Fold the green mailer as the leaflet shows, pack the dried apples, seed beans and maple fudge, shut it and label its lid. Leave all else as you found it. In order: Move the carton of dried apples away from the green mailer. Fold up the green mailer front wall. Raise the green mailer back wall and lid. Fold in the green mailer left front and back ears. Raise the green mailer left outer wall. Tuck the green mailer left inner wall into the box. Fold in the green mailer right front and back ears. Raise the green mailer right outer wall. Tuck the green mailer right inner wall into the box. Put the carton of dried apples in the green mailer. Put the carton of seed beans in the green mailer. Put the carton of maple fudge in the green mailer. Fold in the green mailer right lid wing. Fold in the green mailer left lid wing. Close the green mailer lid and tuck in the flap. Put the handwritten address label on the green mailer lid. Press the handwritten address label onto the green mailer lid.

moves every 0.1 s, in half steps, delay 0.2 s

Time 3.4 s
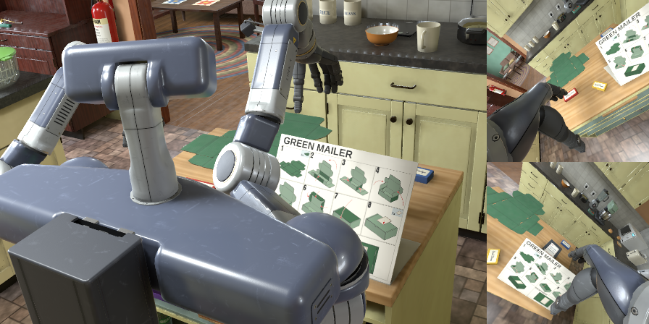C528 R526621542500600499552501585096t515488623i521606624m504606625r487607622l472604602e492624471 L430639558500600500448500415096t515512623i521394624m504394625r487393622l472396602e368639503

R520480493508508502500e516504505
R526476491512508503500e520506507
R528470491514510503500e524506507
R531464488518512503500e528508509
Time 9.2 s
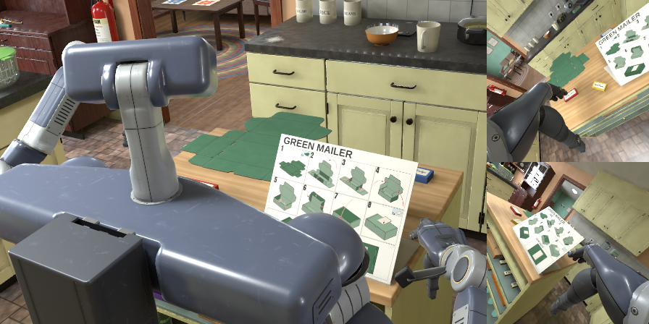C528 R570679471497587549495451587096t515488623i521606624m504606625r487607622l472604602e556679355 L430639558500600500448500415096t515512623i521394624m504394625r487393622l472396602e368639503

L527568471511522487500t500490501i500510501m500510500r500510500l500507504
L532580464513526485500t500489501i500513501m500512500r500512500l500508504
L530578466513526485500t500485501i500514501m500512500r500512500l501508504e504602454
L532580466513526485500t500487500i500512500m500512500r500512500l501508504e511602447
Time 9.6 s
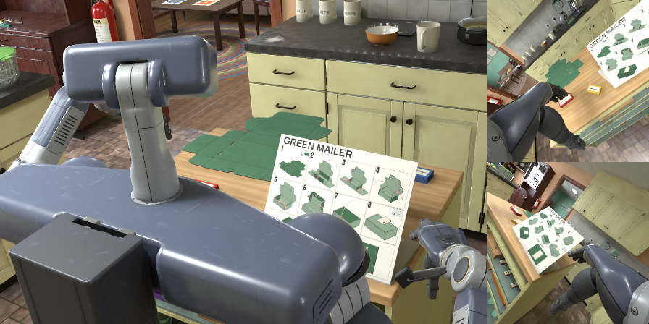C528 R570679471497587549495451587096t515488623i521606624m504606625r487607622l472604602e556679355 L435651554507600506437509423086t515504624i521404625m504402625r488402622l472401605e367655498

R500500498 L532580466511528485500t500488500i500511500m500512500r500512500l500508503e519606441
L530580466511528485500t500499500i500499500m500501500r500506500l500507502e531602436
L530578466513526483500t500487500i500505500m500503500r500506500l500508501e538596428
L532578466513526483500t500497500i500504500m500504500r500503500l500503500
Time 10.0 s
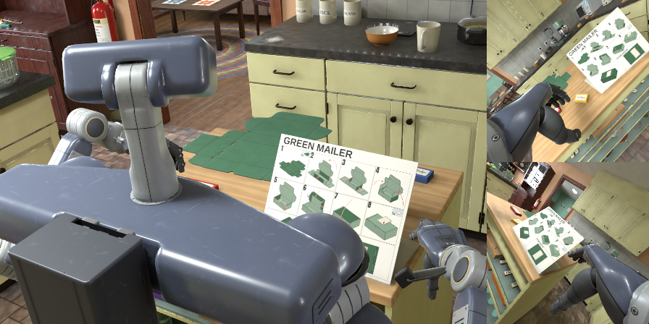C528 R570679471497587549495451587096t515488623i521606624m504606625r487607622l472604602e556679355 L441666548519598512426522436060t515491624i521417626m504415625r488415622l472410609e370671489

L532578466513526485500t500497500i500503500m500505500r500503500l500503500e573592428
L530578468513526485500t500497500i500502500m500502500e605594431
L529574471511524487500t501479497i500510499m500504499e619582438
L519546479506516492500t500500499i500501500m500501500e578546464
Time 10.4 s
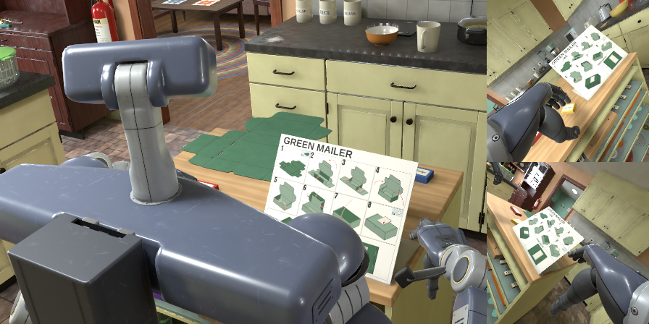C528 R570679471497587549495451587096t515488623i521606624m504606625r487607622l472604602e556679355 L450686541535592517418539457053t515486625i521419626m504418625r488419622l473416609e388698469

L507516490t500507500i500498500m500501500
hold
hold
hold
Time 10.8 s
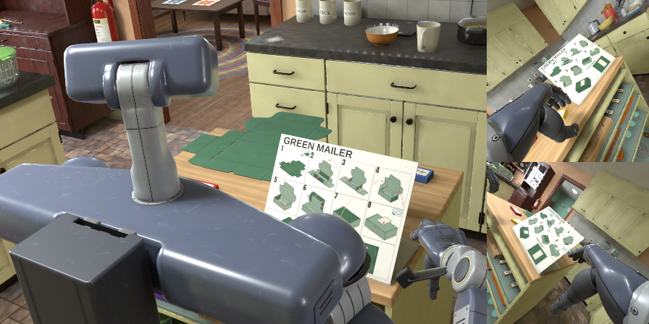C528 R570680471497587549495451587096t515488623i521606624m504606625r487607622l472604602e556679355 L453692538539590517417543464049t515484624i521421626m504420625r488419622l473417610e398704464

hold
hold
L498498498
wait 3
B500502500
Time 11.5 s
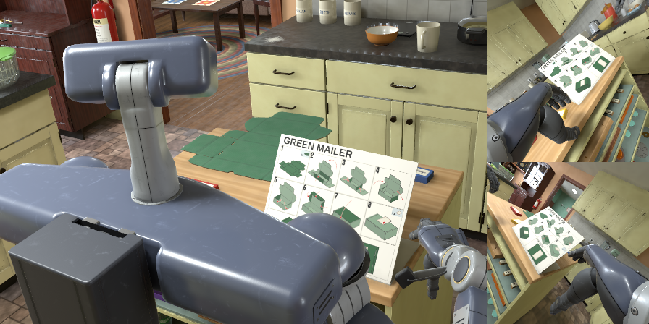C528 R570680471497587549495451587096t515488623i521606624m504606625r487607622l472604602e556679355 L453692538539591516417542464052t515487624i521420626m504420625r488419622l473417610e398704464

B500508498
B500516496
B499525494
B499533493
B499541491
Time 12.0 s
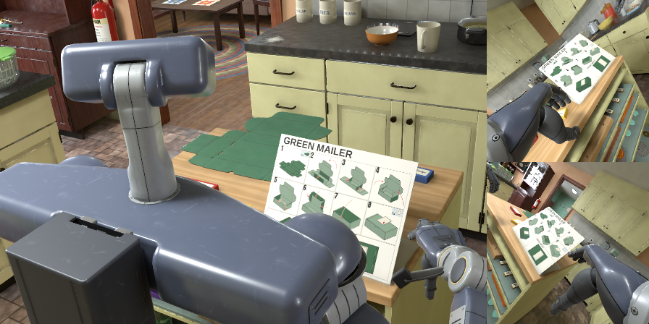C528 R569680472497587549496451587096t515488623i521606624m504606625r487607622l472604602e553679357 L451691539539591516417542465052t515487624i521420626m504420625r488419622l473417610e395704466

B499547489
B499553487
B499559486
B499563486
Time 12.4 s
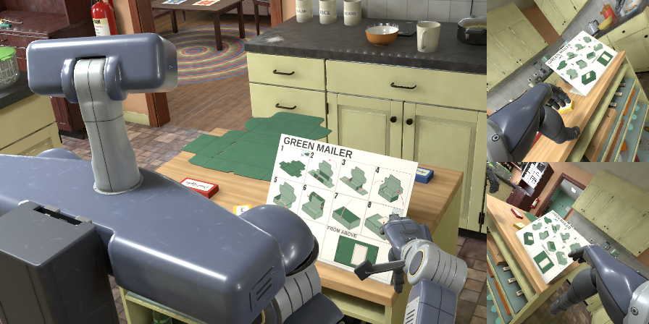C528 R555680478499587549498451587096t515488623i521606624m504606625r487607622l472604602e537679363 L439692549539591515416542467052t515487624i521420626m504420625r488419622l473417610e382704477

B499566485
L496500500 B500569485
B500570484
B499570484
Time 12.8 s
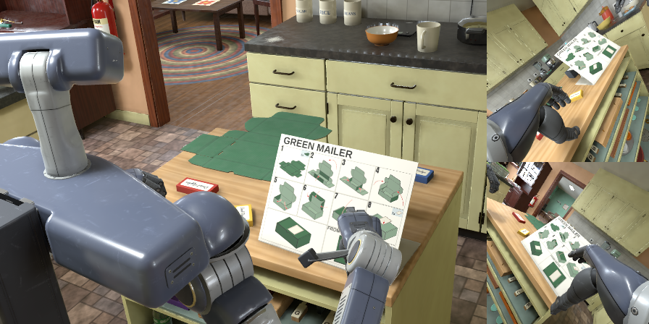C528 R531680489501587549502451587096t515488623i521606624m504606625r487607622l472604602e504679377 L420692565540591513414542471052t515487624i521420626m504420625r488419622l473417610e356704499

B499569484
B499567485
B499564485
B499560486
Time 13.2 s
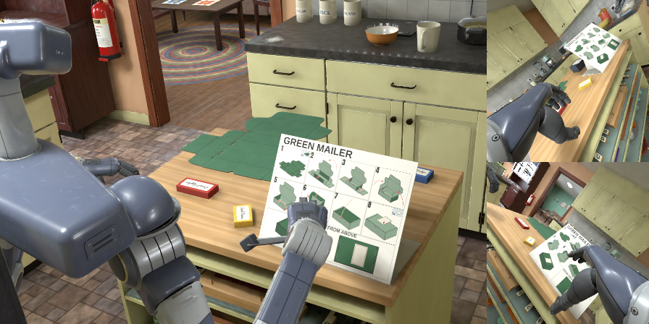C528 R509679502504587549506451587096t515488623i521606624m504606625r487607622l472604602e476679390 L401692584541591511413542475052t515487624i521420626m504420625r488419622l473417610e335704520

B499555487
B499549489
B499542490
B499535492
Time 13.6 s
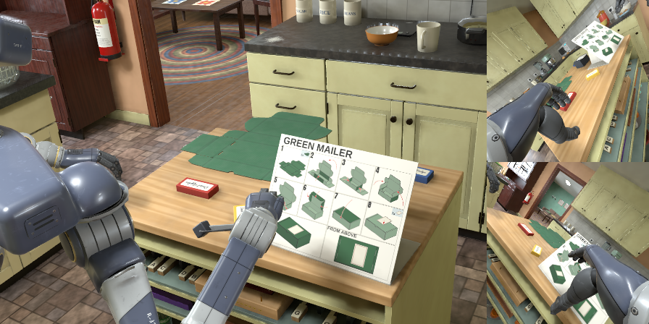C528 R490679513506587549510451587096t515488623i521606624m504606625r487607622l472604602e455679402 L386692599541591509412542479052t515487624i521420626m504420625r488419622l473417610e318704538

B500527494
B500519496
B500510497
B500505498
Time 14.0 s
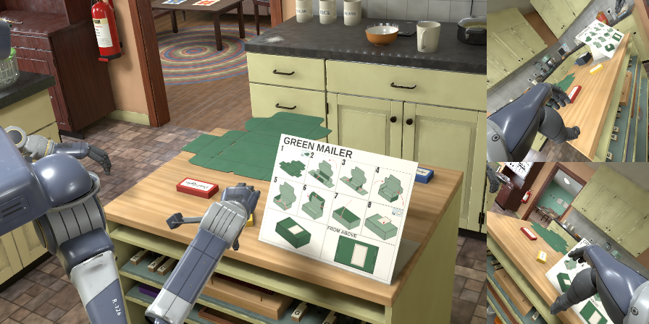C528 R481679519507587549512451586096t515488623i521606624m504606625r487607622l472604602e445679408 L378692607542590509412543481052t515487624i521420626m504420625r488419622l473417610e311704545

B499507496
B498514491
B497524485
B497533480
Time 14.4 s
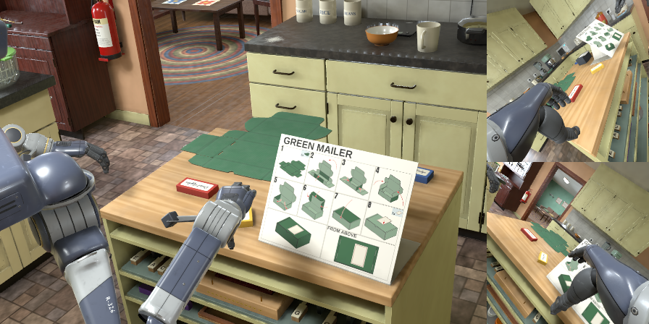C528 R479680520507587549513451586096t515488623i521606624m504606625r487607622l472604602e442679410 L378691609541591508411542482052t515487624i521420626m504420625r488419622l473417610e309704548

B497540476
B496547472
B496553467
B496558464
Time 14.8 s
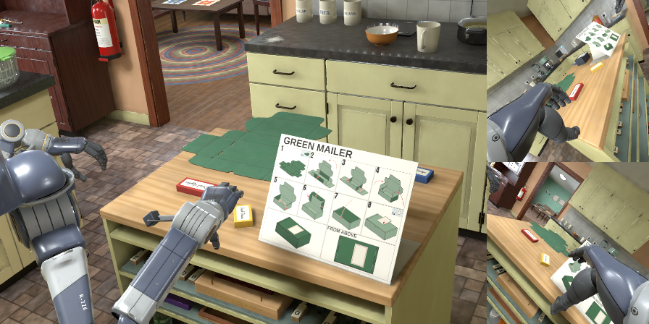C528 R470679521510587548518451585096t515488623i521606624m504606625r487607622l472604602e427679413 L374692616542591506410542487052t515487624i521420626m504420625r488419622l473417610e302704559

B495562462
B495566460
B495568458
B495569457
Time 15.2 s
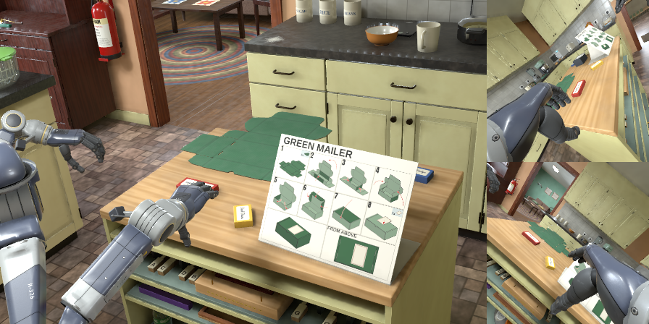C528 R455680525515587547527451583096t515488623i521606624m504606625r487607622l472604602e400679422 L369691630542591502409542496052t515487624i521420626m504420625r488419622l473417610e291704581

B495569457
B496569458
B496567459
B495563461
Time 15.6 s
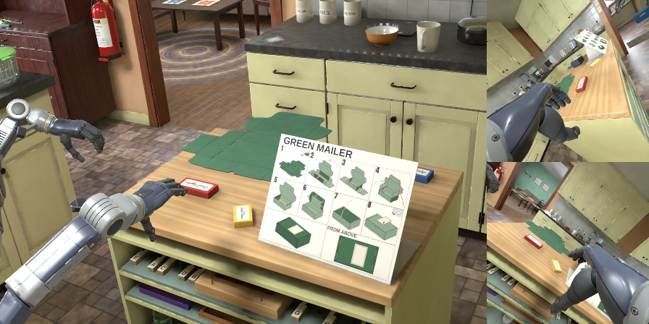C528 R436679532521587545537451579096t515488623i521606624m504606625r487607622l472604602e368679437 L365692647542591496410542508052t515487624i521420626m504420625r488419622l473417610e282704609

B495559463
B496554467
B496548470
B496542474
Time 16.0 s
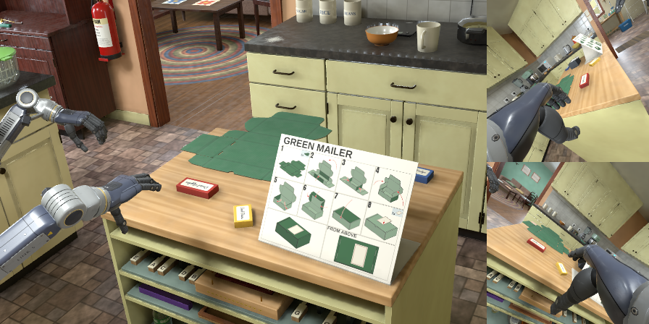C528 R420679541526587542546451574096t515488623i521606624m504606625r487607622l472604602e341679455 L363692664541591491411542519052t515487624i521420626m504420625r488419622l473417610e276704635

B497535479
B498526484
B498518489
B499510494
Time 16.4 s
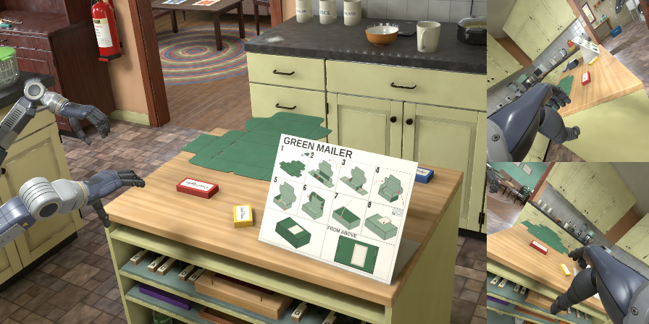C528 R410679548530587539552451570096t515488623i521606624m504606625r487607622l472604602e325679468 L363692675541591487413543526052t515487624i521420626m504420625r488419622l473417610e274704653

B500505496
B501508493
B502519486
B504530479
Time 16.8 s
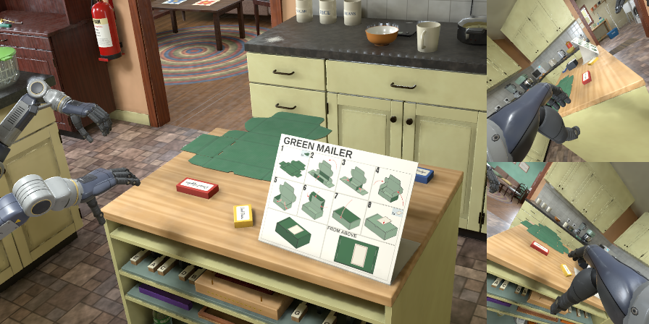C528 R407679550531587539554451568096t515488623i521606624m504606625r487607622l472604602e320679472 L363692678540591486414542528052t515487624i521420626m504420625r488419622l473417610e274704659

B505539472
B506547465
B507554460
B508559456
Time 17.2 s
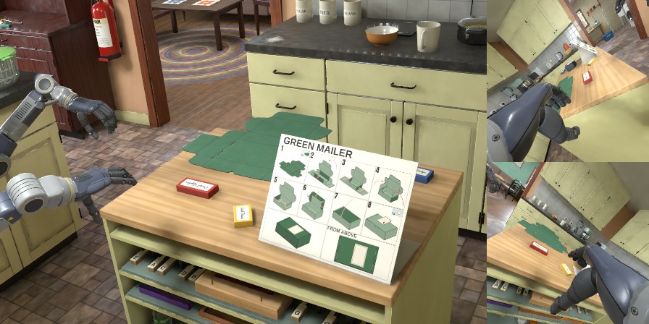C528 R403680554533587537558451565096t515488623i521606624m504606625r487607622l472604602e312679482 L367691684539591484416542533052t515487624i521420626m504420625r488419622l473417610e277704671

B508563453
B509566451
B509567450
B509566451
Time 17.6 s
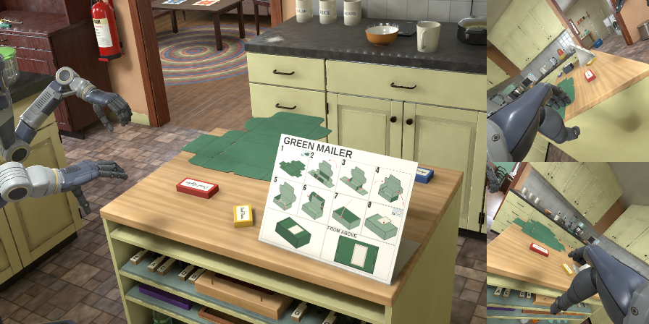C528 R396680563537587532566451557096t515488623i521606624m504606625r487607622l472604602e295679505 L377691698537591479421542544052t515487624i521420626m504420625r488419622l473417610e285704696

B509564453
B509560455
B508555459
B506548464
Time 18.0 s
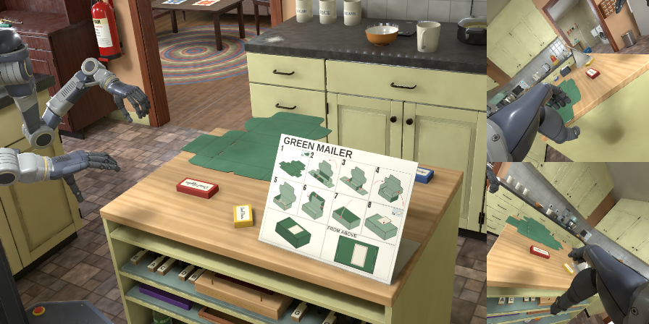C528 R388679577542587526574451546096t515488623i521606624m504606625r487607622l472604602e280679533 L390692712533591474428543555052t515487624i521420626m504420625r488419622l473417610e299704724

B505540470
B504531477
B502522484
B501511491
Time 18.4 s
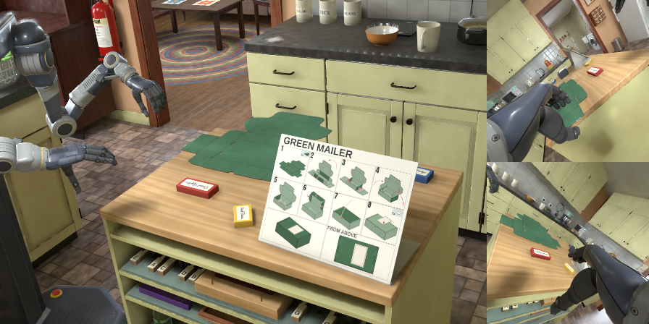C528 R385679587544587521578451538096t515488623i521606624m504606625r487607622l472604602e272679555 L402692721530591470435543563052t515487624i521420626m504420625r488419622l473417610e313704743

B501505496
B502508496
B505518491
B508529485
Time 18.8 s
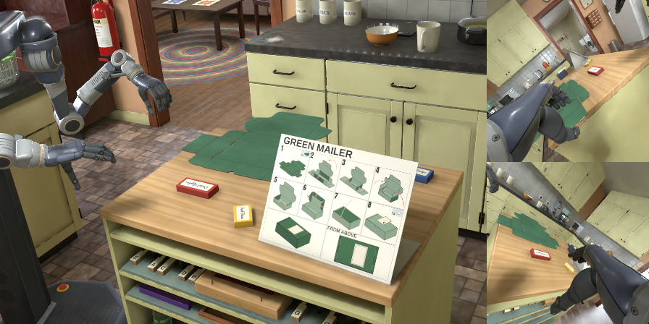C528 R384680589545587520580451535096t515488623i521606624m504606625r487607622l472604602e270679563 L405691723529591469437542565052t515487624i521420626m504420625r488419622l473417610e317704749

B510538480
B512545477
B515552473
B516557470
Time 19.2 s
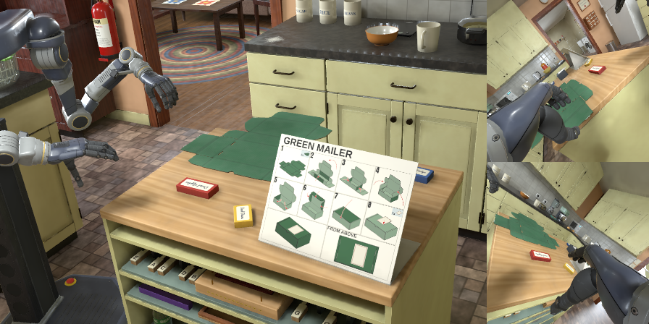C528 R385680596546587518581451532096t515488623i521606624m504606625r487607622l472604602e271679573 L412691728528591468440542568052t515487624i521420626m504420625r488419622l473417610e325704758

B517561468
B518563466
B519565465
B519565466
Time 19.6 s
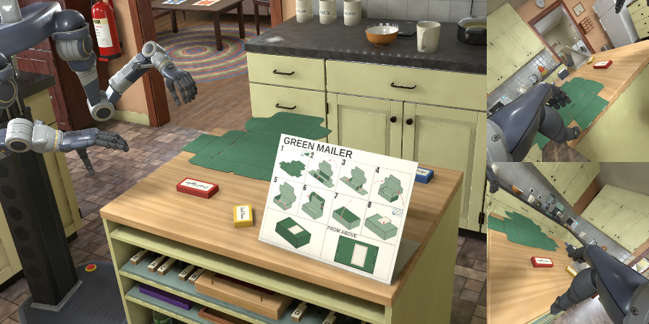C528 R390680610547587514583451525096t515488623i521606624m504606625r487607622l472604602e274679598 L428691740525591466446542573052t515487624i521420626m504420625r488419622l473417610e344704776

B519563467
B518559469
B516554471
B513549474
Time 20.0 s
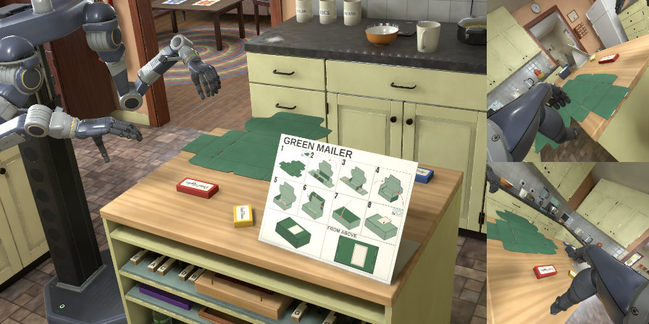C528 R397679626548587509586451516096t515488623i521606624m504606625r487607622l472604602e281679625 L449692751521591463454542578052t515487624i521420626m504420625r488419622l473417610e369704796

B511542478
B509533482
B507524487
B504515492
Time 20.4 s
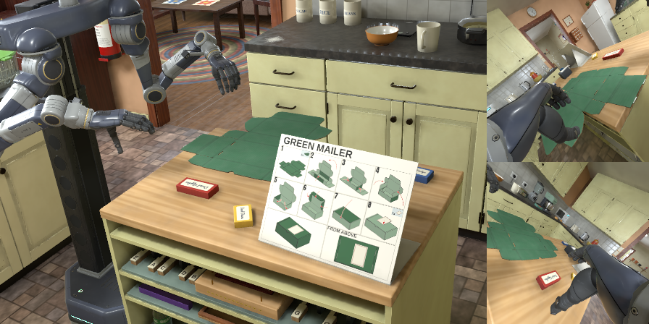C528 R405679639549587504587451508096t515488623i521606624m504606625r487607622l472604602e288679649 L467692759518591461461543582052t515487624i521420626m504420625r488419622l473417610e392704811

hold
hold
hold
hold
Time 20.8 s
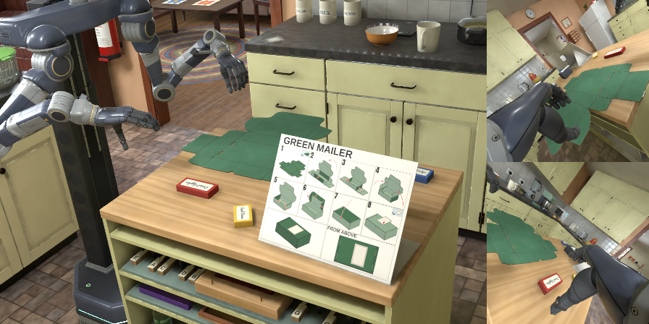C528 R406679641549587503587451507096t515488623i521606624m504606625r487607622l472604602e290679653 L471692760517591461462542582052t515487624i521420626m504420625r488419622l473417610e396704813

hold
hold
E490509
E464530
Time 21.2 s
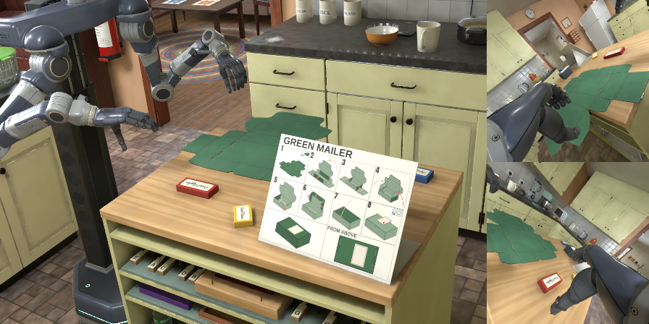C528 R406680641549587504587451507096t515488623i521606624m504606625r487607622l472604602e290679653 L471692759517591461462542582052t515487624i521420626m504420625r488419622l473417610e396704813

E433557
E409577
E405581
E423566
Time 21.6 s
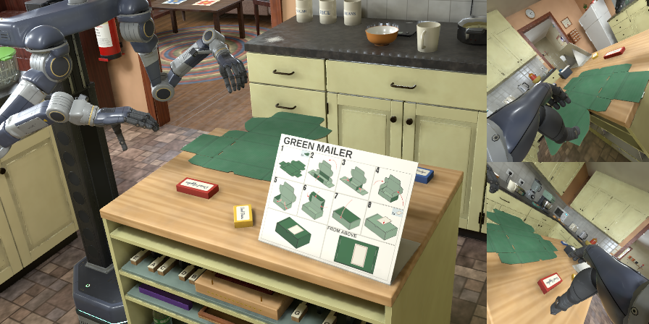C528 R406680641549587504587451507096t515488623i521606624m504606625r487607622l472604602e290679653 L471692760517591461462542582052t515487624i521420626m504420625r488419622l473417610e396704813

hold
hold
hold
hold
